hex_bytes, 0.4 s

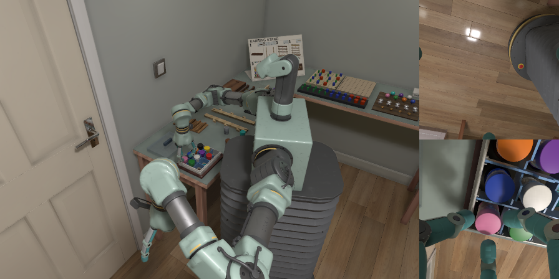R -136 906 1089, -1 100 1, 65 1 -76, 34, tips 0 -26 146, 22 12 146, -21 11 146. L -119 701 487, 0 100 0, -18 0 98, 142, tips 0 82 147, 71 -41 147, -71 -41 147. Base. Camera 966, -1 60 80, 100 2 0

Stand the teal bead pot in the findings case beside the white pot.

CC87756DC7E88029DFB648008008007FB80380D7FE81280C7FD8017FE800800800000800800800800800800800800800800800800
